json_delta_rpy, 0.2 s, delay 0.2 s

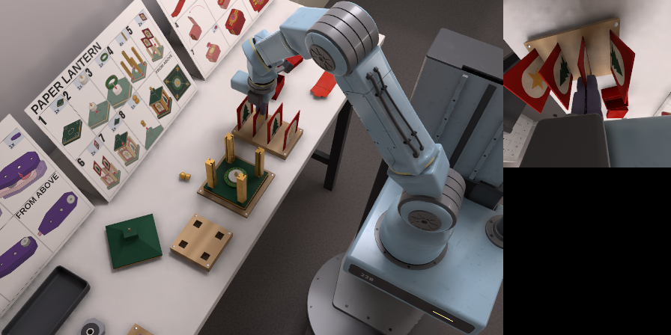R -38 -458 942, 0 0 -100, 1 -100 0, 1. Camera 749 -24 1989, -49 -29 -82, -51 86 0

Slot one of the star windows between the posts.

{"arm": {"position": {"x": 13.6, "y": 3.3, "z": 40.3}, "grip": 0.00}}
